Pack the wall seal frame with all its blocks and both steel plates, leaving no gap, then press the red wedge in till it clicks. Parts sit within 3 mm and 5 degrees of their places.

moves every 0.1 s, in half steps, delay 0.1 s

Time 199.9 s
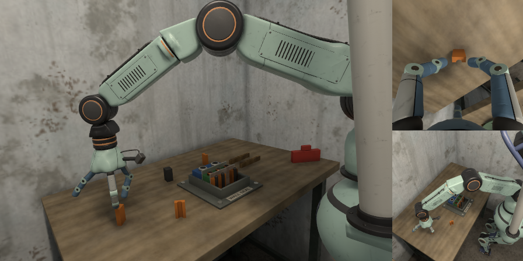C514 R436582396500600500439500421099t500470647i526515647m403556627e513480391

R500522497
R500512500
hold
hold
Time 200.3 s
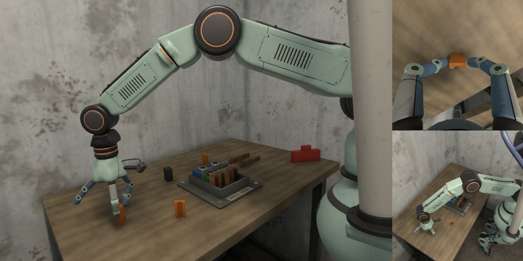C514 R436587395500600500439500421099t500470647i526515647m403556627e511482391

hold
Rt500506500i496498501
hold
hold
Ri495497500
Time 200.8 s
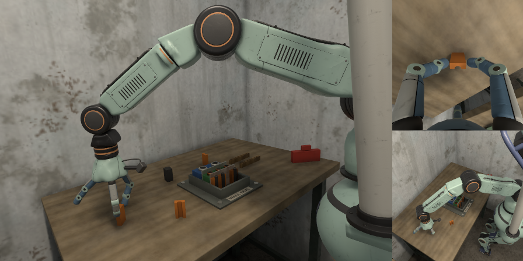C514 R436587395500600500439500421095t500474647i524514647m403556627e511482391

Ri494497499
Ri494496499
Rt500501499i494496498
Rt500503498i494494498
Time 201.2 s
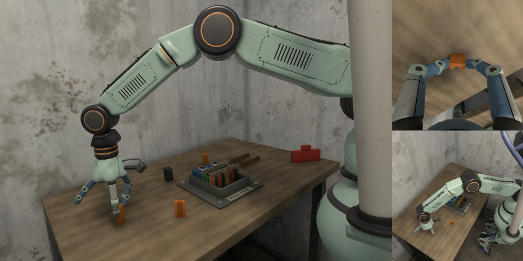C514 R436587395500600500439500421091t500475647i520512648m403556627e511482391

Ri494493497
Rt500506498i494492497
Rt500507498i494491497
hold
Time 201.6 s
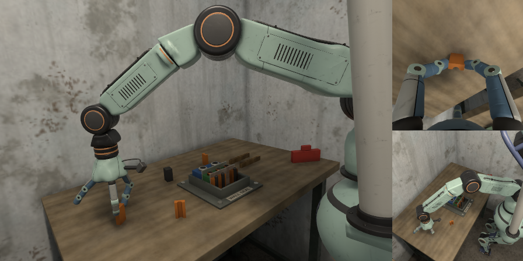C514 R436587395500600500439500421090t500474646i518511647m403556627e511482391

R500498500
R500486500
R500470500
R500452500
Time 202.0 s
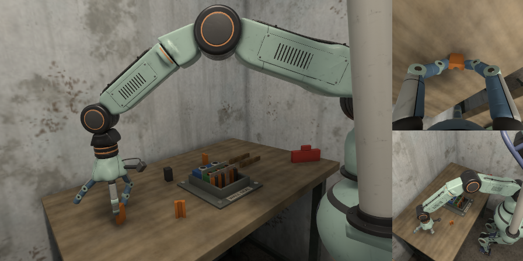C514 R436586395500600500439500421090t500474647i518511648m403556627e512481391

R500440500
R498434499
R500436500
R500448500
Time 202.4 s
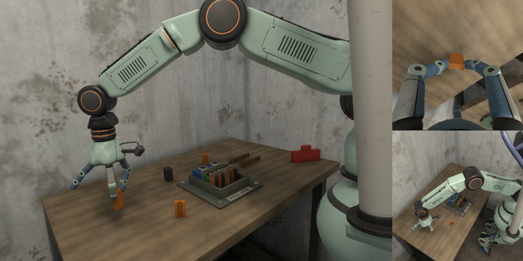C514 R436574395500600500439500421090t500474647i518511648m403556627e515475390

R500462500
R500480500
hold
hold
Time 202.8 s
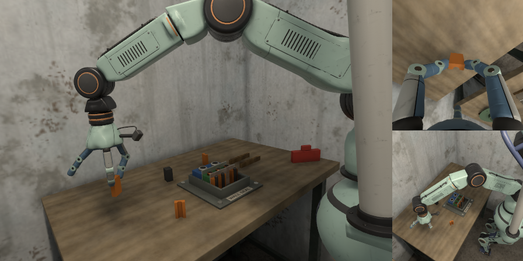C514 R436565395500600500439500421090t500474647i518511648m403556627e517471390

hold
B496500500
B484500500
B470501500
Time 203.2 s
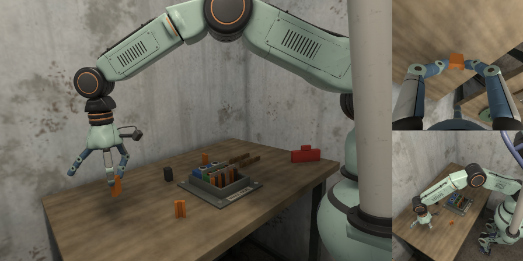C514 R436566394500600500439500421090t500474647i518511648m403556627e517471390

B464501500
B470501500
B486500500
hold
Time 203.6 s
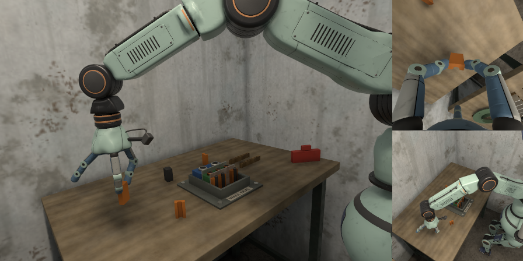C514 R445565382499600501439500421090t500474647i518511648m403556627e525471379

hold
hold
hold
hold
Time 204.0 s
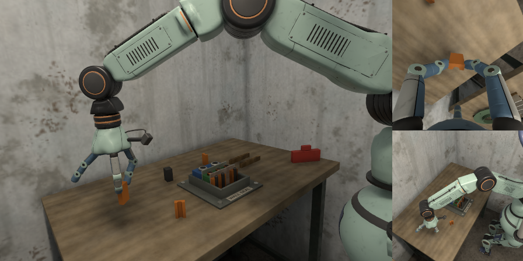C514 R444565384500600500439500421090t500474647i518511648m403556627e525471379

hold
hold
R500500500
hold
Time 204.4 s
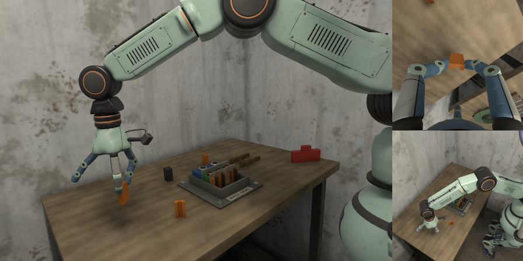C514 R444565384500600500439500421090t500474647i518511648m403556627e525471379

R503500503
R516500509500504500500
R534500522502510501500
R564500540502518501500
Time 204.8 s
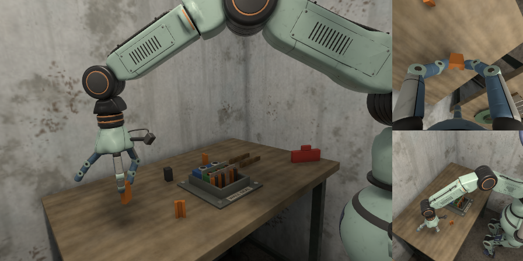C514 R447565385500600500437500422090t500474647i518511648m403556627e526470379

R587500555502524501500
R601502564502528501500
R606502567502530501500
R609502567503530503500
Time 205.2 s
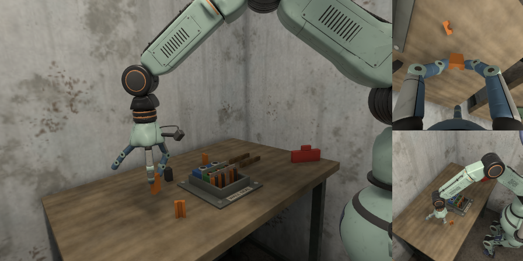C514 R466566398498600502424500435090t500474647i518511648m403556627e537458385

R608502568503530503500
R608502568503530500500
R608502568503530500500
R603502564502528501500
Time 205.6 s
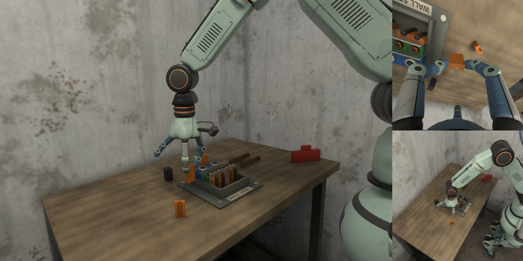C514 R489567413496600504411499454090t500474647i518511648m403556627e552447391

R595502559502526501500
R570500545502520501500
R544500528502514501500
R521500513501506498500
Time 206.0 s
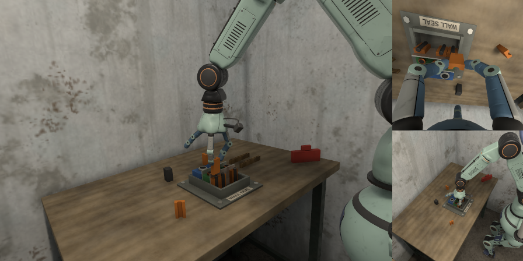C514 R507567425495600505405496470090t500474647i518511648m403556627e563441394

hold
R499500502
hold
hold
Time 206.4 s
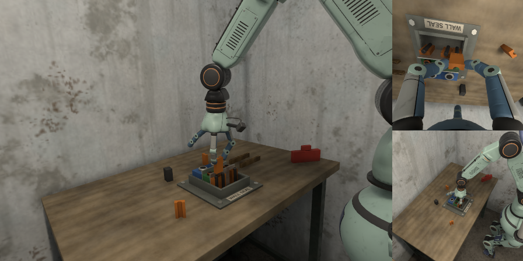C514 R509567426495600506404497472090t500474647i518511648m403556627e564441394

hold
R501514498499502502500
R501526498500502503500
R500530500
R500528500
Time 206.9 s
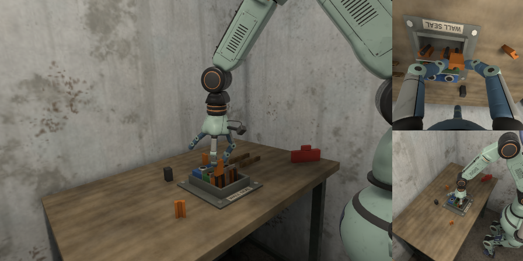C514 R509570426495600506404496473090t500474647i518511648m403556627e563442395

R500528500
R500528500
R500528500
R500528500
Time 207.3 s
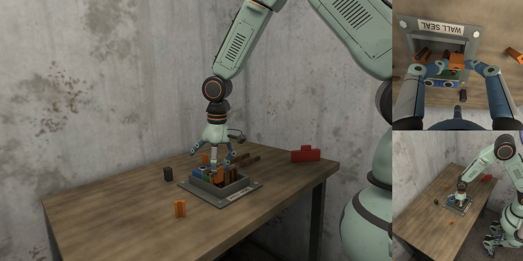C514 R509576426494600506404496473090t500474647i518511648m403556627e559445398

R500532500
R499536502
R497528503
R497518503
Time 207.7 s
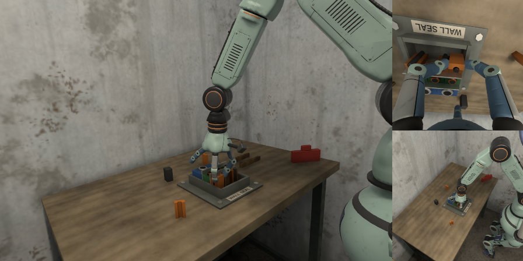C514 R509583426494600506404496473090t500474647i518511648m403556627e555449400

R499508502
hold
hold
Rt500493499i504502499
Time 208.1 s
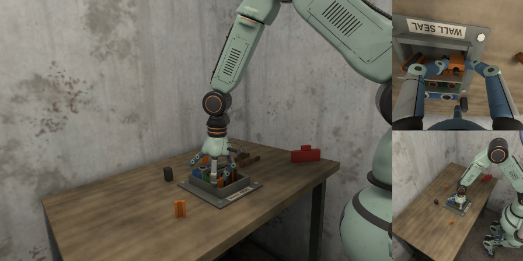C514 R508585427494600506404496473090t500474647i518511648m403556627e554450401

Rt500494499
Rt500494499
Rt500496500i505503500
Rt500499501i505503500
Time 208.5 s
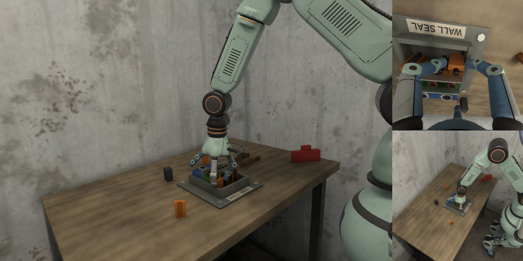C514 R508586427494600506404496473096t500468646i521513647m403556627e554450401

Ri504502500
hold
hold
Ri501500500
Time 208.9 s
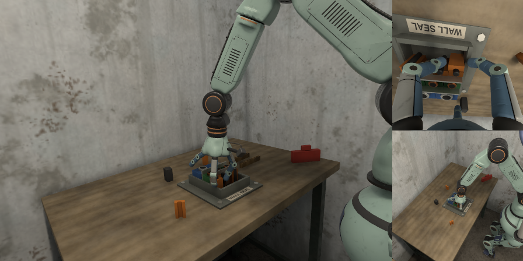C514 R508586427494600506404496473100t500468647i525515647m403556627e554450401

hold
hold
R504500495499500502500
R511500494499504502500
R532502506500518500500
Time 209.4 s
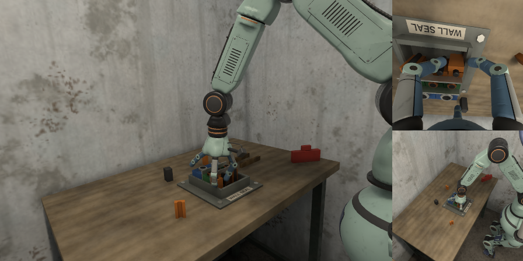C514 R509586426494600505404495473100t500468647i526515647m403556627e554450401

R545502521500528500500
R527498524500520500500
R503498518500508500500
R494498510
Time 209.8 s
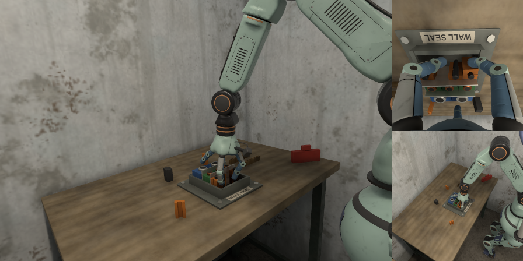C514 R515586429494600506401495487100t500468647i526515647m403556627e557449403

hold
R503494497
R501488490
R483474477
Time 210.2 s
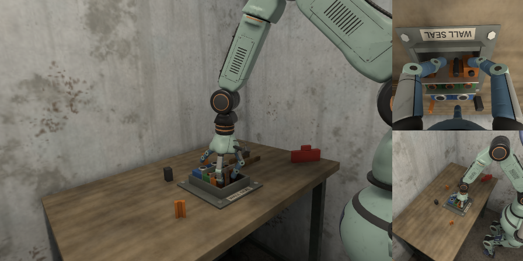C514 R515585431494600506401495487101t500468647i526515647m403556627e557449403

R467464471
R473472479
hold
hold
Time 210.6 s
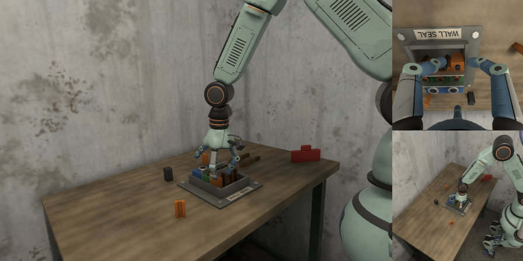C514 R510579425494600506401495487101t500468647i526515647m403556627e558446398

hold
R498490499500496500500
R495480496501488498500
R488474489500468497500
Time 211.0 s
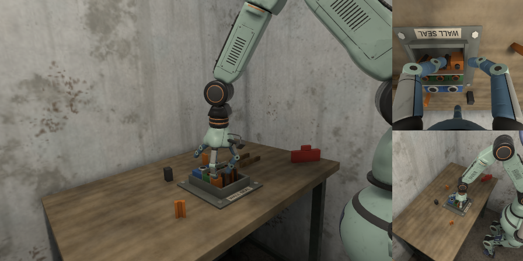C514 R510578425494600506401495486101t500468647i526515647m403556627e559445398

R480476483501446496500
R474488478502424494500
R470496471501410493500
R468500469500406494500
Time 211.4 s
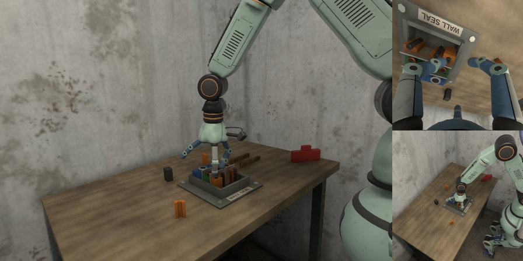C514 R505573421496600506418500442101t500468647i526515647m403556627e559444395

R468500469500404494500
R467500471500402494500
R468500469500402494500
R467502471498404496500
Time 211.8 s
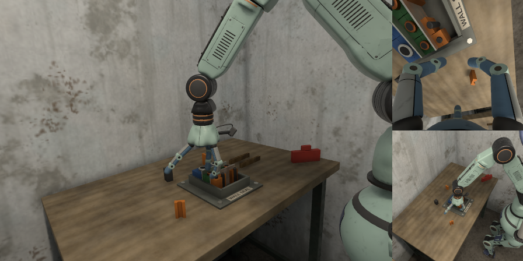C514 R498573414498600503478503402101t500468647i526515647m403556627e555446393

R467500471498404496500
R468500469498402499500
R468502469498406499500
R468502469497410497500
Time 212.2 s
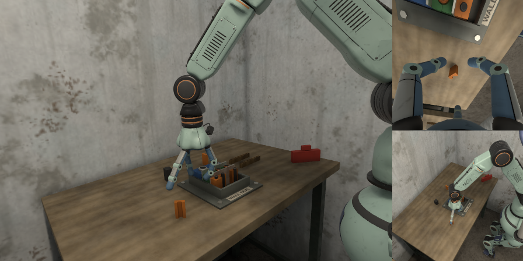C514 R491574407499600502549502413101t500468647i526515647m403556627e551448391

R464504468497418497500
R461514466498440499500
R461522463499464502500
R470522471499484502500
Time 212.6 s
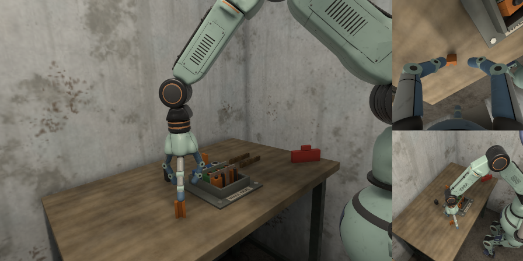C514 R483576400500600500587500450101t500468647i526515647m403556627e545452389

R480516480
R491508489
R497502497500500500500
hold
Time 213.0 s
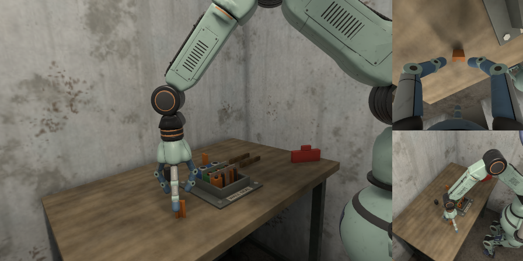C514 R479579396500600500589500454101t500468647i526515647m403556627e541455387

hold
R501508498
R503518497
R504528495
R503532497
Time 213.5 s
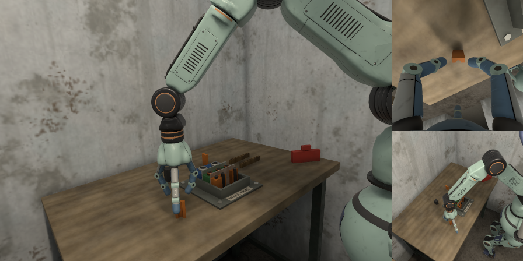C514 R480580396500600500589500454101t500468647i526515647m403556627e540456387

R501530498
R501522498
R500510500
hold
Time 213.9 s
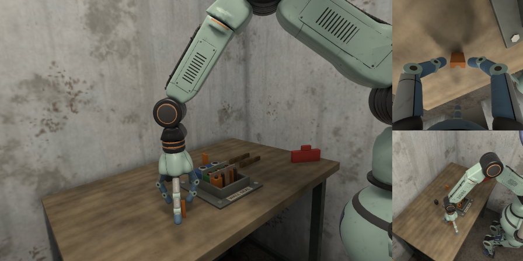C514 R480587395500600500589500454101t500468647i526515647m403556627e537459387

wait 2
Rt500507500i496498501
hold
Rt500507500i496498501
Rt500503500i495497499
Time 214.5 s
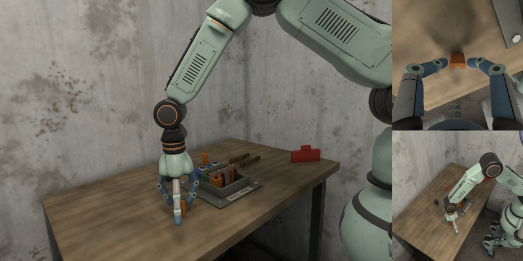C514 R480587395500600500589500454096t500472647i524514648m403556627e537459388

Ri494497499
Ri494496499
Rt500502499i495496499
Rt500503499i495495499
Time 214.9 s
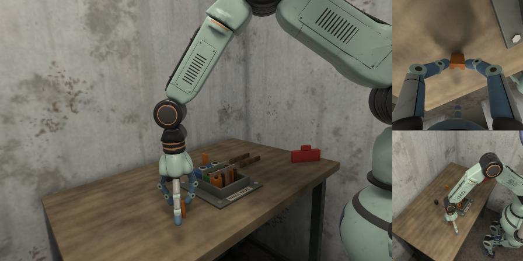C514 R480587395500600500589500454091t500474647i520512648m403556627e537459388

Rt500505498i494494497
Rt500506498i494492497
Rt500507498
Ri495491496
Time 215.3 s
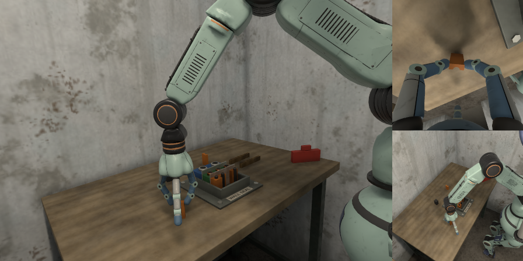C514 R480587395500600500589500454090t500475647i518512648m403556627e537459388

R500498500
R500486500
R500468500
R500442500
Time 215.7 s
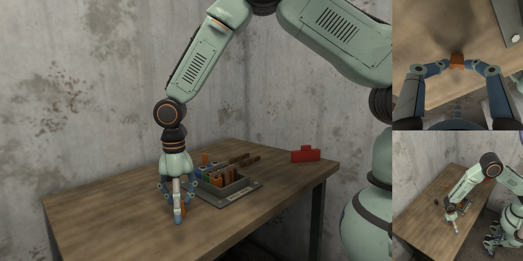C514 R480586395500600500589500454090t500475647i518511647m403556627e538458387

R502422501500502500500
R511420509500514500500
R523434520500532500500
R539460537500558500500
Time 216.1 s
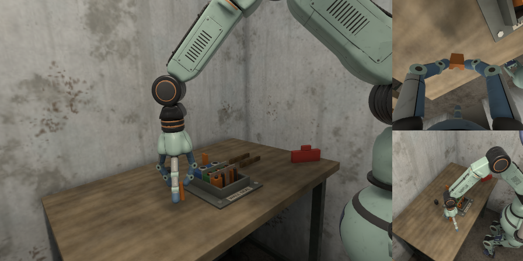C514 R481571396500600500587500450090t500475647i518511647m403556627e545450386

R551484551500578500500
R559496560500590500500
R563500561502594501500
R565502562502596501500
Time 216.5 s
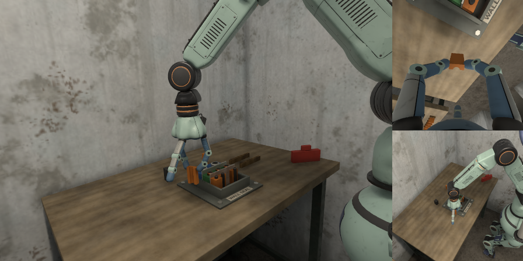C514 R491565406499600500548501412090t500475647i518511647m403556627e554445389

R565502562500598500500
R565502562500598500500
R565502562500598500500
R563500561500596500500
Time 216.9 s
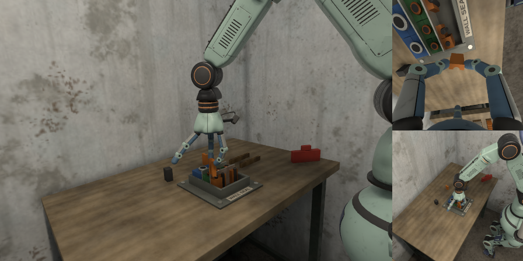C514 R506566421498600501476500403090t500475647i518511647m403556627e562442394

R563502561502596501500
R560502558502592501500
R556500554500586500500
R544500541500566500500
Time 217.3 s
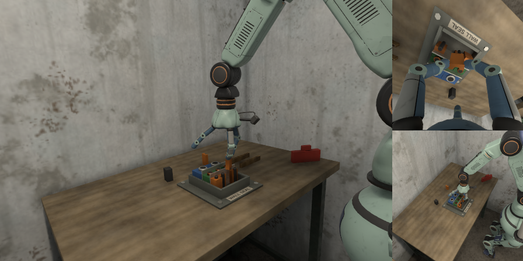C514 R519566434497600502418499443090t500475647i518511647m403556627e569440397

R527502527500542500500
R512502511500520500500
R503500503
hold
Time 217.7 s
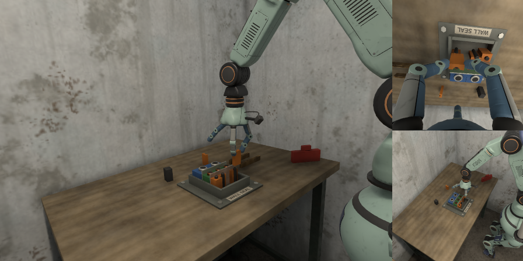C514 R526566441497600502403498476090t500475647i518511647m403556627e571440400

hold
R499514502504500498500
R500528503
R499532502501500498500
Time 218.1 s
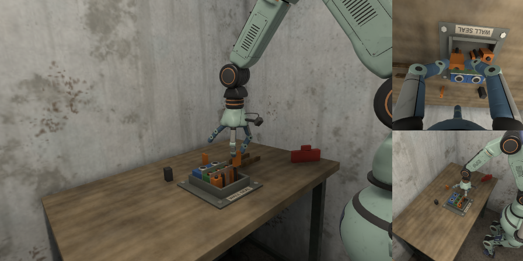C514 R526567441498600504403499476090t500475647i518511647m403556627e570440400

R499528502
R500526500
R501526498
R500528500
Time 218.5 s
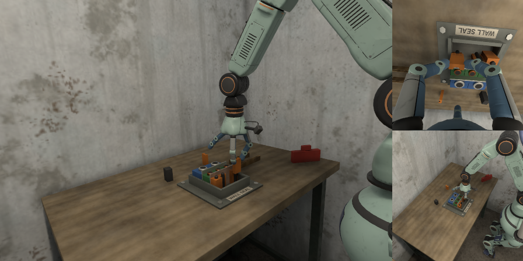C514 R526575441498600504403499476090t500475647i518511647m403556627e567443403

R499528502
R499532502
R499536502
R499530502
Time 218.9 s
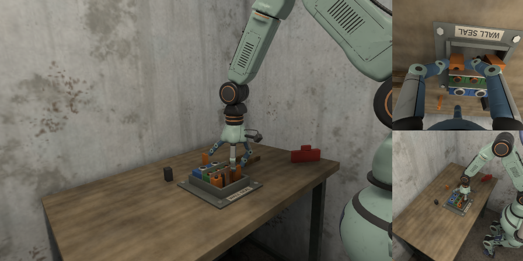C514 R526582441498600504403499476090t500475647i518511647m403556627e564446406

R497518503
R499508502
hold
hold
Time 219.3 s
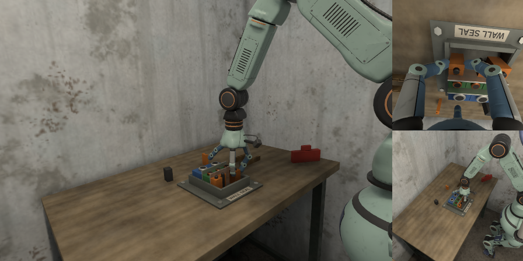C514 R525585442498600504403499476090t500475647i518511647m403556627e561449408

Rt500493499i504502499
Rt500494499
hold
Rt500496500i505503500
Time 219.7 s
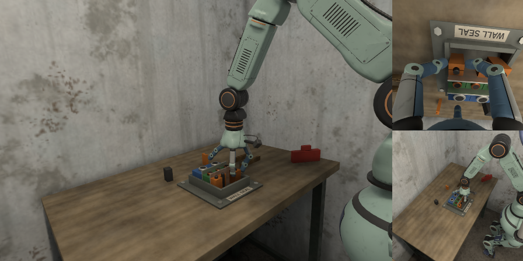C514 R525585442498600504403499476095t500470646i521512646m403556627e561449408

Rt500499501i505503501
Rt500501501
Ri502501500
hold
hold
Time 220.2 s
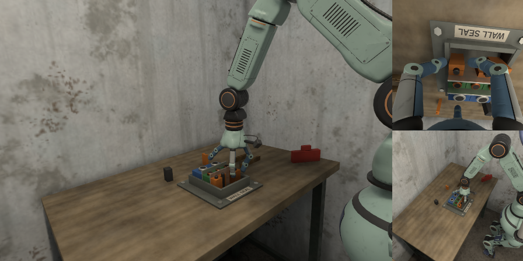C514 R525585442498600504403499476100t500469647i526515647m403556627e561449408

R500484500
R499466502500504500500
R485454505499518502500
R464450514496536505500
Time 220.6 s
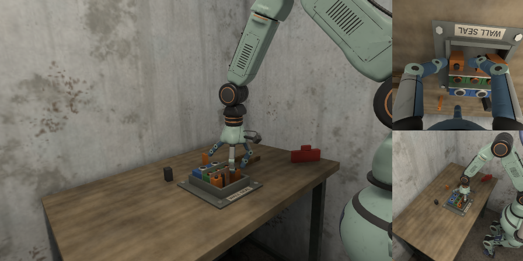C514 R525580442498600504402499479099t500470647i526515646m403556627e563447407

R438464522493564508500
R415482530489586509500
R403496535486598509500
R399500536485604508500
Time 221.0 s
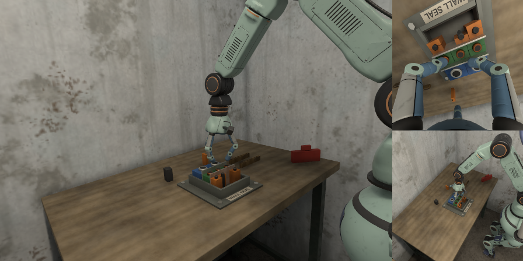C514 R510574447494600500405494532099t500470647i526515646m403556627e561448407

R398502538482606508500
R396502536481606507500
R399504536480600504500
R402508536479592503500
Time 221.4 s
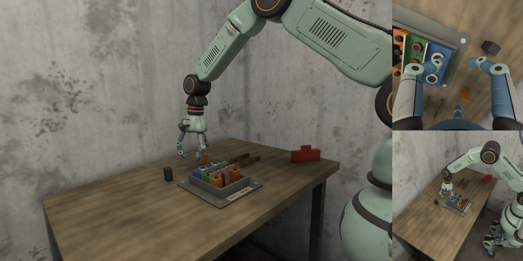C514 R487574454487599494457500590099t500470647i526515646m403556627e552459413

R411516531485568502500
R424526526490544502500
R446526519496522502500
R467520513
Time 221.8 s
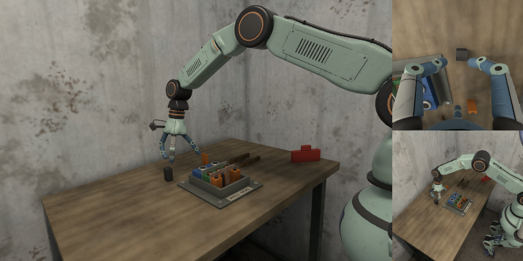C514 R469578460483598490501511599099t500470647i526515646m403556627e542475419

R485510505
hold
hold
hold
